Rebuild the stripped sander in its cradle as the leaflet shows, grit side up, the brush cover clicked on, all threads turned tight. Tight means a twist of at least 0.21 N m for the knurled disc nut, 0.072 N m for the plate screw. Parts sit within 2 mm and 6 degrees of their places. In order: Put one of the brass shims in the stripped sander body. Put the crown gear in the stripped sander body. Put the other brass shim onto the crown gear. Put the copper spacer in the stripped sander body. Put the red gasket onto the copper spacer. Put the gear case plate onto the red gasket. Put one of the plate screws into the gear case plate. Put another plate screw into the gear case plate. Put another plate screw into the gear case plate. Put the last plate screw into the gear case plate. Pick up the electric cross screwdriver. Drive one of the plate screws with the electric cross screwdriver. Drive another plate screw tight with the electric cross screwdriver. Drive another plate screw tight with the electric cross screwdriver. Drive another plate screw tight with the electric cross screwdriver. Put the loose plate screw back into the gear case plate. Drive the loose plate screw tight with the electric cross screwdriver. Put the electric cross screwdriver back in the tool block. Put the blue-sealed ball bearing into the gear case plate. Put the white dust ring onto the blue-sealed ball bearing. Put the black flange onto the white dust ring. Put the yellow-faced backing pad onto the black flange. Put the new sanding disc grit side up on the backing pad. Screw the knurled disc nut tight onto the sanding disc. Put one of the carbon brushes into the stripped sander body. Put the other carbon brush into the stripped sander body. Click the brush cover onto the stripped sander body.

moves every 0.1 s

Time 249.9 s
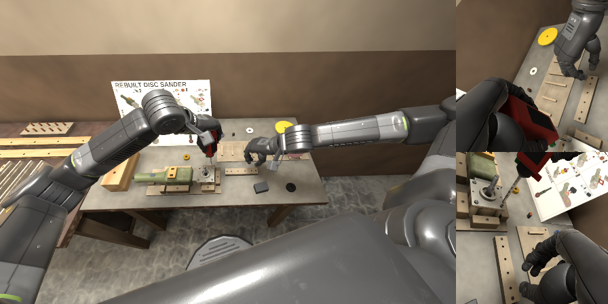C554 R526630331499600500421499561013t515533625i524561626m507561625r491541566l479539559e616550301 L487602331499600500438500421036t515479624i520429626m504428626r487430621l472433609e405581279 E483553

hold
L500496498
hold
hold
hold
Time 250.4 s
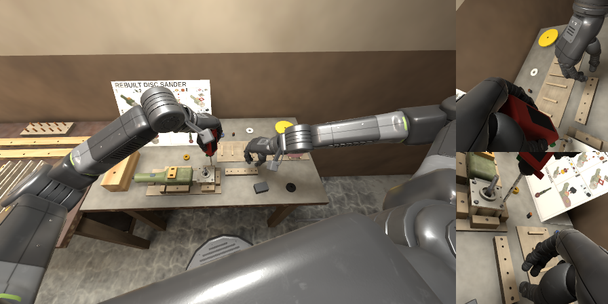C554 R526630331499600500421499561013t515533625i524561626m507561625r491541566l479539559e616550301 L487601331499600500438500421036t515479624i520429626m504428626r487430621l472433609e405580280 E483553

L499498501500491499500t502463487m499510497r502507498
L500499502500482499500
L501501501500484499500
L501502500
L499502499
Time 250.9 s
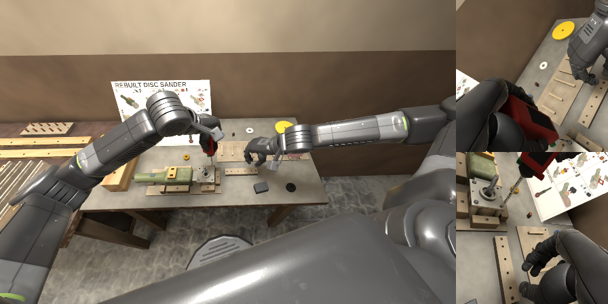C554 R526630331499600500421499561013t515533625i524561626m507561625r491541566l479539559e616550301 L487602331501600500452500412036t515479624i520429626m503429626r488430621l472433609e407582280 E483553

hold
hold
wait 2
L499499499
L499502499
L499504499
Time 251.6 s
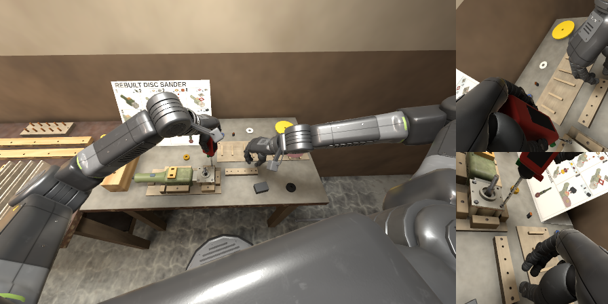C554 R526630331499600500421499561013t515533625i524561626m507561625r491541566l479539559e616550301 L487603332501600500452500412036t515479624i520429626m503429626r488430621l472433609e407582280 E483553

L500505499
L499506498
L499506498
L499506498499501500500
L499506499
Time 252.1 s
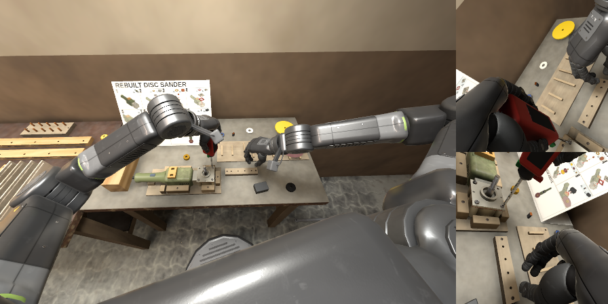C554 R526630331499600500421499561013t515533625i524561626m507561625r491541566l479539559e616550302 L487603332501600501452501412036t516479624i520429626m503429625r488430620l472433609e407583280 E483553

hold
L498505499
hold
L498505499499501501500
Lt501463487m501509498r500506499
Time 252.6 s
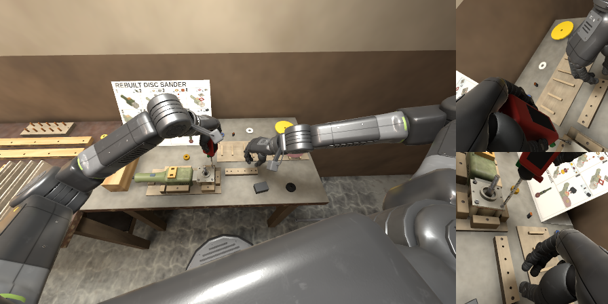C554 R526630331499600500421499561013t515533625i524561626m507561625r491541566l479539559e616550302 L487603332501600500451501413036t516479624i520429626m503429625r488431620l472433609e407582280 E483553

hold
hold
hold
L498505498500501500500
hold
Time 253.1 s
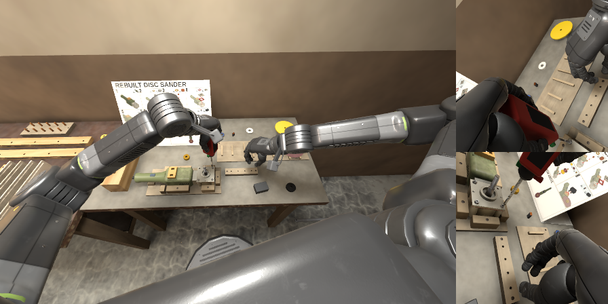C554 R526630331499600500421499561013t515533625i524561626m507561625r491541566l479539559e616550301 L487603332500600501450500413036t515479624i520428626m504429625r487430621l472433609e407582280 E483553

hold
hold
hold
L499506499499501500500
L499505499
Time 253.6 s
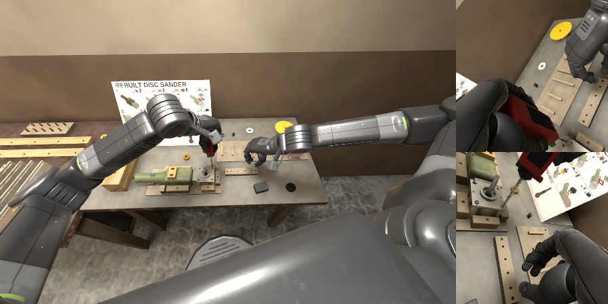C554 R526630331499600500421499561013t515533625i524561626m507561625r491541566l479539559e616550302 L487603332500600501449501414036t515479624i520428626m504429626r487430621l472433609e407582280 E483553

hold
hold
hold
L499506498499501500500
hold
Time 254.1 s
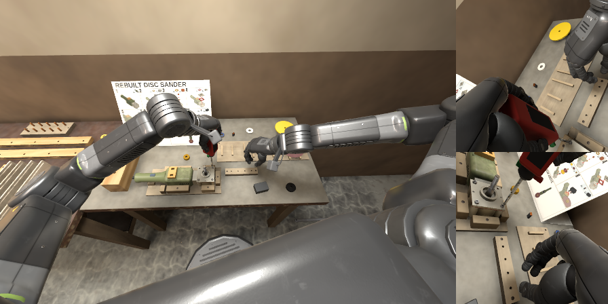C554 R526630331499600500421499561013t515533625i524561626m507561625r491541566l479539559e616550302 L487603332500600501449501414036t515479624i520428626m504429626r487430621l472433609e407582280 E483553

L498505499
L498505499
Lt500464487r501507498
hold
L499505498499501500500
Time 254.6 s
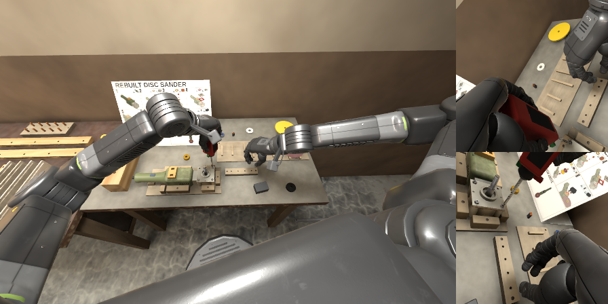C554 R526630331499600500421499561013t515533625i524561626m507561625r491541566l479539559e616550301 L487603332500600501448501414036t515479624i520429626m504429626r488430621l472433609e407582280 E483553

hold
hold
hold
hold
L498506499499501500500
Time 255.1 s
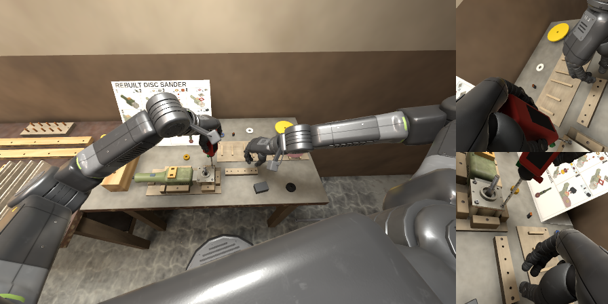C554 R526630331499600500421499561013t515533625i524561626m507561625r491541566l479539559e616550301 L487603332500600501447501415036t515479624i520429626m504429626r488430621l472433609e407582280 E483553

hold
L498505499
hold
hold
hold
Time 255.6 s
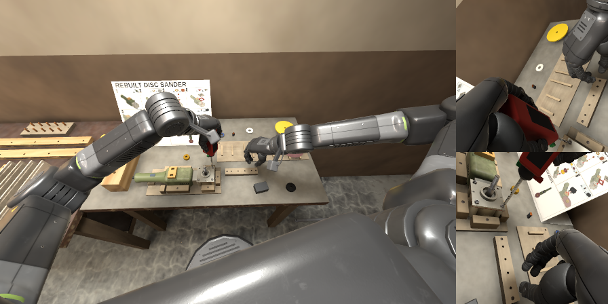C554 R526630331499600500421499561013t515533625i524561626m507561625r491541566l479539559e616550302 L487603332501600500447501415036t515479624i520429626m504429626r488430621l472433609e407582280 E483553

hold
hold
hold
L499505498499501500500
hold
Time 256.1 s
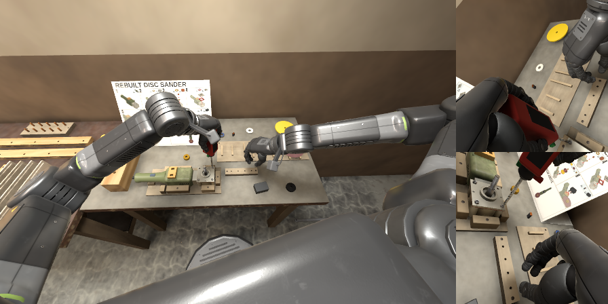C554 R526630331499600500421499561013t515533625i524561626m507561625r491541566l479539559e616550302 L487603332501600500446501416036t515479624i520429626m504429626r488430621l472433609e407582280 E483553

hold
hold
L498506498500501500500
hold
L499505498
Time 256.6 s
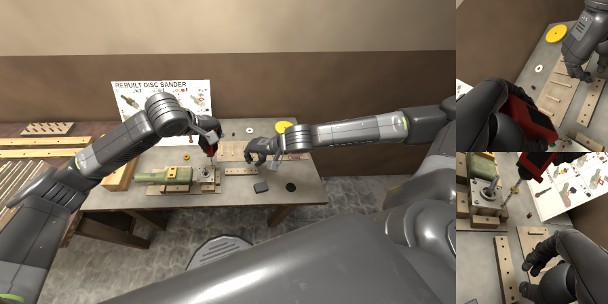C554 R526630331499600500421499561013t515533625i524561626m507561625r491541566l479539559e616550302 L487603332501600501445501416036t515479624i520429626m504429626r488430621l472433609e406582279 E483553

L499505499
hold
L498506499499501500500
hold
L498505498
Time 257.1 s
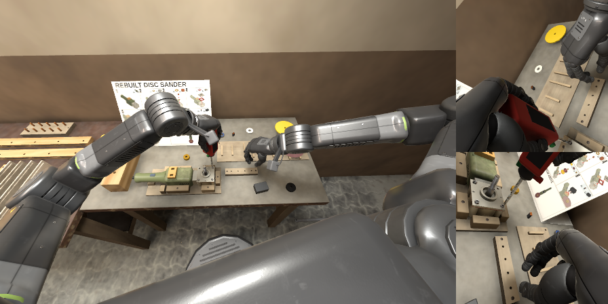C554 R526630331499600500421499561013t515533625i524561626m507561625r491541566l479539559e616550302 L487603332501600501445501417036t515479624i520429626m504429626r488430621l472433609e406582280 E483553

hold
hold
hold
hold
hold
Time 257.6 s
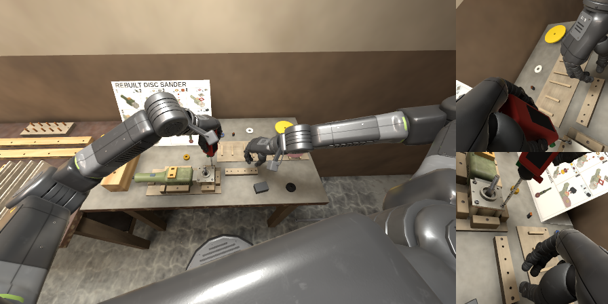C554 R526630331499600500421499561013t515533625i524561626m507561625r491541566l479539559e616550301 L487603332501600501445501417036t515479624i520429626m504429626r488430621l472433609e406582279 E483553

hold
hold
L499498499
L499492499
L499491499
